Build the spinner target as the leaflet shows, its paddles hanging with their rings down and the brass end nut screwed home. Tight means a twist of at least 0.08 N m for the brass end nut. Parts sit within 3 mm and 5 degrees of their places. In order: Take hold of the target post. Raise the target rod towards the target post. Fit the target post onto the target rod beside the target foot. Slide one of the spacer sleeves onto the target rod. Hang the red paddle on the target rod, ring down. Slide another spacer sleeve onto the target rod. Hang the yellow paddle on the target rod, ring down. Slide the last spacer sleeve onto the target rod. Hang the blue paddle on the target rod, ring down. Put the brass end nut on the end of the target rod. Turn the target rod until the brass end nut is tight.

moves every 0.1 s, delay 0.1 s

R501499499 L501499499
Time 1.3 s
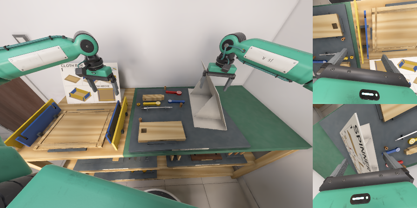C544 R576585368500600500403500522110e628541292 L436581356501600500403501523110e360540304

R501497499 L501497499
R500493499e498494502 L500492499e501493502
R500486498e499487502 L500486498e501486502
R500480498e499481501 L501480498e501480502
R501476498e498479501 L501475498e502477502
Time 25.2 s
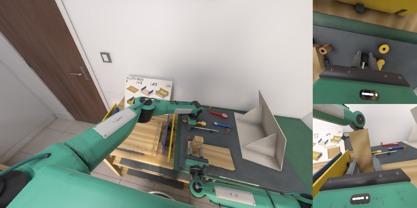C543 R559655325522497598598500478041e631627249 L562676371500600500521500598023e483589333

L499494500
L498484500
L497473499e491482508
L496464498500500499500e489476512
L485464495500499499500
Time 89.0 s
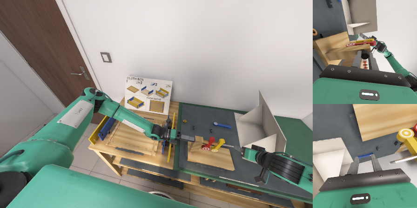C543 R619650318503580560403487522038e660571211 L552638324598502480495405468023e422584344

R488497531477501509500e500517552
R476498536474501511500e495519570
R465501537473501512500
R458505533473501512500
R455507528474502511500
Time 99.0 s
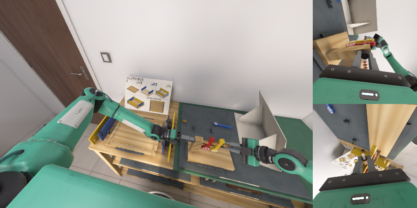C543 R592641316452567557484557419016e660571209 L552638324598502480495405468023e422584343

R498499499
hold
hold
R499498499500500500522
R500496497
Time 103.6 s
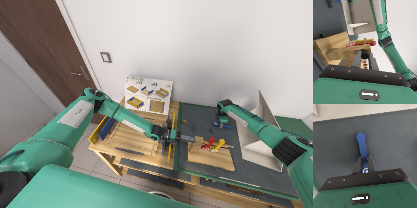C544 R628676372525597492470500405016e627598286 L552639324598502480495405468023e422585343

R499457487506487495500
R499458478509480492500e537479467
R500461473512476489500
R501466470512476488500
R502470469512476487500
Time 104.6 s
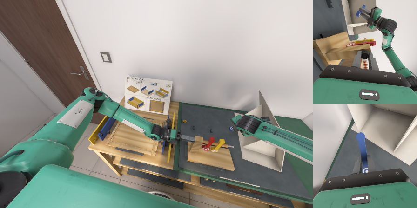C544 R631642345545569556549533420016e658580237 L552638324598502480495405468023e422584343

R501491465516482481500
R498494466517483481500
R495498468517485481500
R492501470518486480500
R487504472519487480500
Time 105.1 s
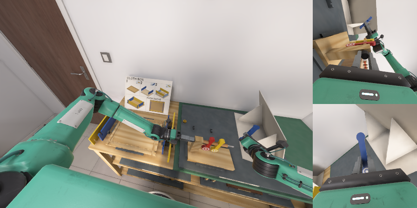C543 R631639326541531586582529450016e660577217 L552638324598502480495405468023e422584344

R482507474520488480500
R476510478520489479500e496524512
R471511480520490480500e494529520
R467510486518492483500e491534521
R466508491514494487500e490532519
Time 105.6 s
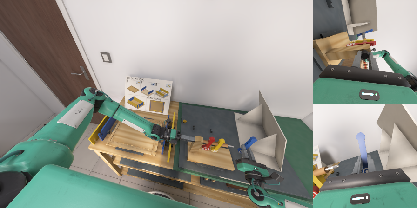C543 R619645314525485596597508476016e657590222 L552638324598502480495405468023e422584344

R473504496507497493500
R483500500
R490498501
R495498500
R497499500
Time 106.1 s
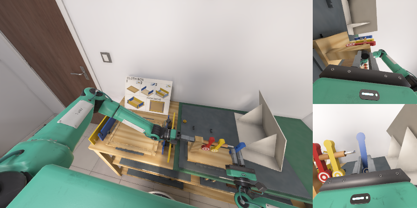C543 R609647313519475595598501480016e655597225 L552638324598502480495405468023e422585344

hold
hold
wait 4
R498499500
R495499500
R493499500
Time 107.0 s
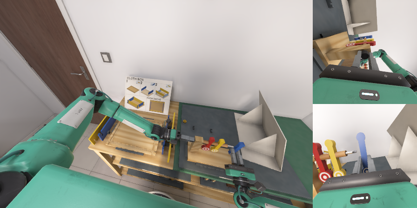C543 R608647313519475595598501480016e655597226 L552638324598502480495405468023e422584344

R493499500
R493499501
R493499501
R494499500
R495498500
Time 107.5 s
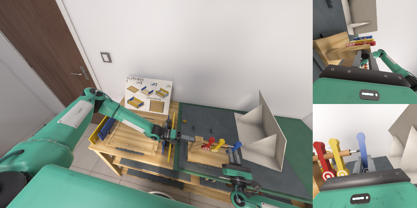C543 R605647314519475595598501480016e654599227 L552638324598502480495405468023e422584344

R496498500
hold
hold
R491499500501501499500
R483499502
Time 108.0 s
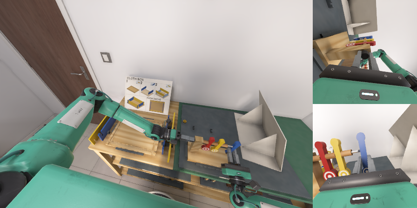C543 R603647314519474595598500480016e653600228 L552638324598502480495405468023e422585344

R483498503
R488498502
R493499500
hold
hold
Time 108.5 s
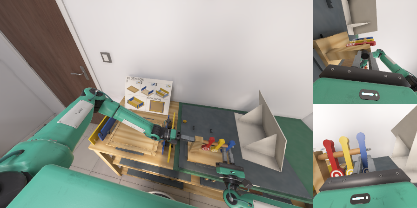C543 R598647315520474595598500480016e651604230 L552638324598502480495405468023e422585344

hold
R499499499500500500531
R498500496
R495503484e499502499
R493502473501501500500e499503496
R489485473504503502500
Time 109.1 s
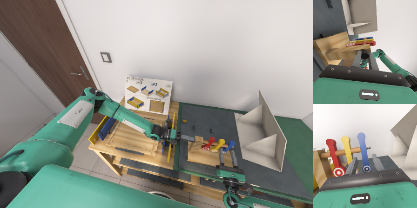C543 R596648309520474594598501479047e651604229 L552638324598502480495405468023e422584343

R486465481508505504500
R485452494509505505500
R485445507508505505500e500499511
R485444518505502504500e501495516
R484449526501499503500e502492517
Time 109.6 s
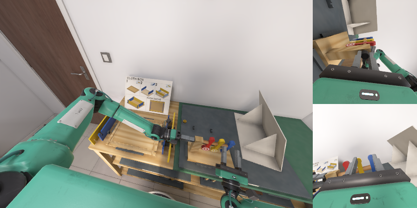C543 R589623309530465589595512472047e651604232 L552638324598502480495405468023e422584344

R484456535495495500500e504485517
R484464543491491497500
R484475550486487495500
R484485555482484493500
R485496555481481492500
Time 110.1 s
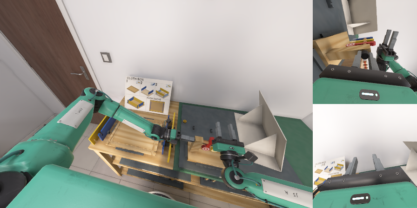C543 R581607334512483598599503489047e654593240 L552638324598502480495405468023e422584343

R486506553480480491500e506469514
R487516550479479491500e503469519
R487523546479478491500e500474521
R488530542480478491500e497477526
R488536538481478491500
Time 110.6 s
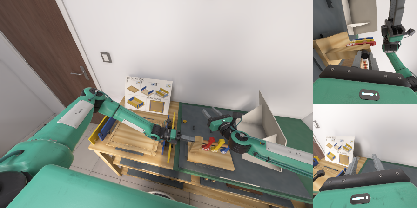C543 R574616360473520594595490529047e655579250 L552638324598502480495405468023e422584343

R488543534481477491500
R489549530482478492500
R490553524484480493500
R490556517486482493500
R491557511487484494500
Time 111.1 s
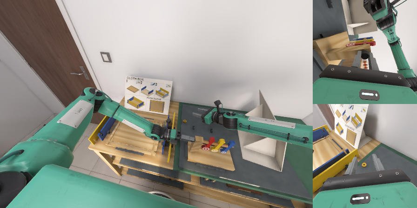C544 R568643376446552566574493566047e644567275 L552638324598502480495405468023e422584343

R491557507489487495500
R491551504491489496500
R492541502493491497500
R496523500496495498500
R498507499
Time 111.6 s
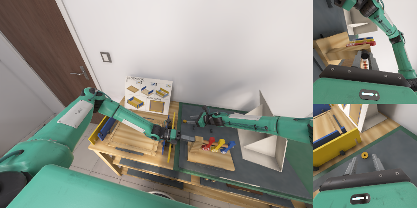C544 R564668378438564546560500580047e632573289 L552638324598502480495405468023e422584343

hold
hold
hold
hold
R493506504500501499500
R486514508
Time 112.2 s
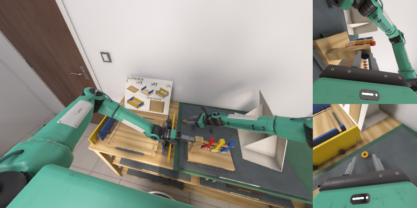C544 R564668379439564546560500580047e631574291 L552638324598502480496405468023e422584343

R483517510499501500500
R485515509499502500500
R491508505
hold
hold
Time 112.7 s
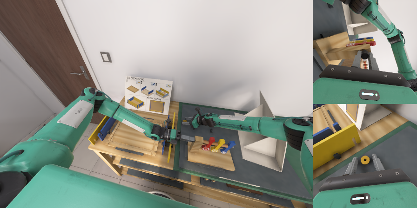C544 R558676383440565547562501579047e625580295 L552638324598502480495405468023e422584343

hold
hold
hold
R499499499500500500460
R499499499500500500460
R499498499501500500463
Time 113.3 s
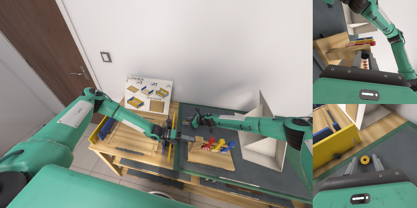C544 R558675383440565547562501579027e625580295 L552638324598502480495405468023e422584343

hold
R501489498500501500500
R503472498500502501500
R509457494501506504500
R518449486502512510500
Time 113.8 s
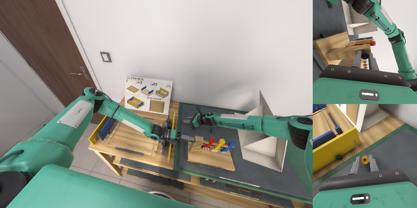C544 R559668383440564549564501577026e630572292 L552638324598502480495405468023e422584343

R527446481502517514500
R531447479502519516500
R530448478502520517500
R529450476503520519500
R529453475502519520500
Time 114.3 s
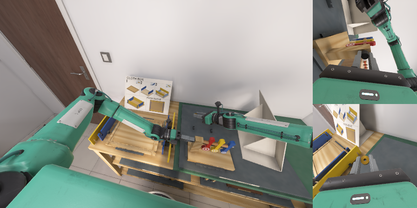C544 R573639372446546571584519551026e651573262 L552638324598502480496405468023e422584343

R528457473502518520500
R525462473502516520500
R522470474502514519500
R519476476502511517500
R516481478501510516500
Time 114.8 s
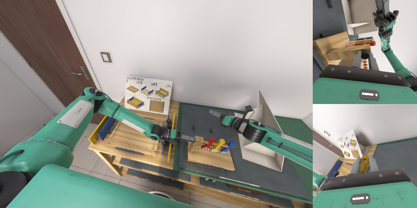C543 R588619358457526587583549526026e658585231 L552638324598502480496405468023e422584344

R514485479501508515500
R512486480501507514500
R512487480501507514500
R511489479501506514500
R511491479501506514500
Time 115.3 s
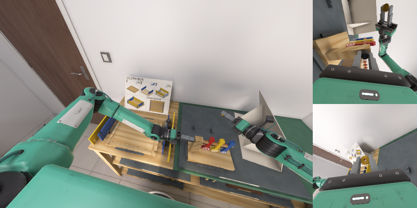C543 R595612347465514593569570516026e656593212 L552638324598502480495405468023e422584343

R511493478501506515500
R512494476500505516500
R513496473500505517500
R513502469500504519500
R514507464499503522500
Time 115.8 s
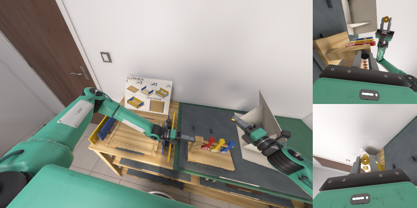C543 R602609334471504596546588510026e647605191 L552638324598502480495405468023e422584344

R516515461498501524500
R517528460496498525500
R518541464493494523500
R518549474491490517500
R514549487491488511500
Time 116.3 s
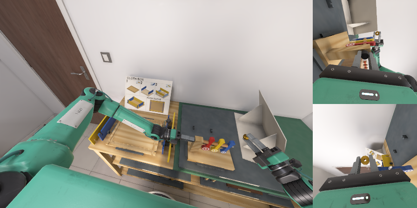C543 R612624315466500594505600502026e635608171 L552638325598502480496405468023e422584344

R505543497491488505500
R496528502494491502500
R490511502497496500500
R489501501
R491498500
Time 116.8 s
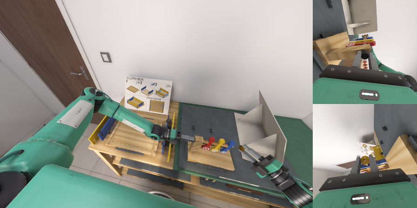C543 R612640313452506588497600491026e640605177 L551638324598502480495405468023e422584344

hold
R498499500
Re502498503
hold
hold
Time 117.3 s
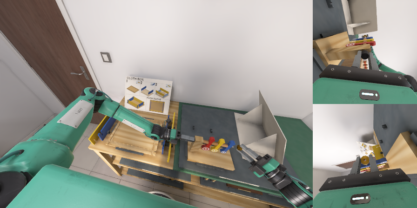C543 R611641314452507588498600491026e641605178 L552638325598502480496405468023e422584344

hold
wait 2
R498498499
R495498499
R493498500500499501500
R493499500
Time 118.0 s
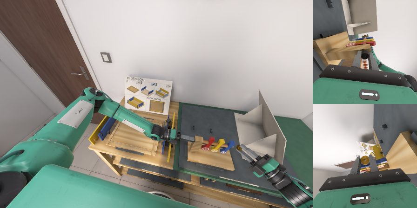C543 R609641314452507588497600491026e641606178 L552639325598502480495405468023e422584344

R494499500
R493498500
R493498500
R493499500
R493499500
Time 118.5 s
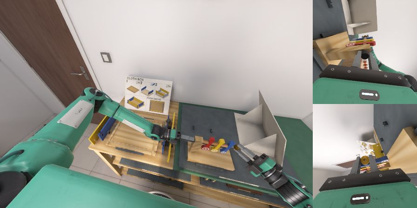C543 R606640315452506587497600491026e640607179 L552639325598502480496405468023e422584344

R493498500
R493498500
R493498500
R495499500
hold
